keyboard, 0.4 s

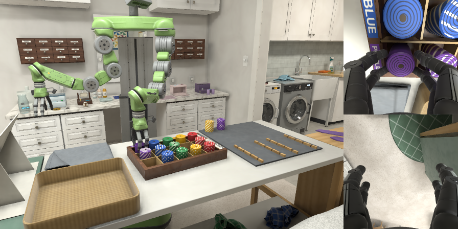R -793 356 1370, 0 100 0, 13 0 -99, 126, tips 18 -74 147, 18 74 147, -18 74 147, -18 -74 147. L -164 461 1071, 0 100 0, 45 0 -89, 48, tips 18 32 146, 18 -32 146, -18 -33 146, -18 32 146. Base. Camera 535, 0 27 96, 100 1 0

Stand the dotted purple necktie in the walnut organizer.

L> d1 r19 z3 ring 0 -2 0
